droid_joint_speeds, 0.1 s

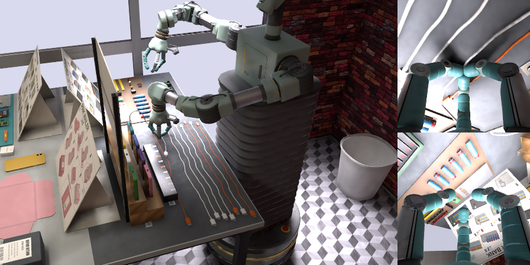R joints 98 86 -85 130 117 -98 62, 398 -396 219, 36 7 -93, 91 19 37, 30, tips 0 -23 146, 19 11 146, -20 11 146. L joints 73 -13 -91 62 -139 102 106, 474 -156 1, 0 0 -100, 46 89 0, 1, tips 0 8 134, 7 -4 134, -7 -4 134. Torso joints 373. Base. Camera 1067 1227 1116, -40 -70 -59, -88 48 3

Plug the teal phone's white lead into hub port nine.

[0.00, 0.00, 0.00, 0.01, 0.00, -0.01, 0.01, 0.79, 0.000, 0.000, 0.000, 0.000, 0.000, 0.000, 0.000, 0.000, 0.000, 0.00, 0.01, 0.00, 0.01, 0.00, 0.00, 0.00, 1.00, 0.000, -0.032, -0.025, -0.041, 0.023, -0.035, 0.041, 0.023, -0.034, 0.000, 0.000, 0.000, 0.00]
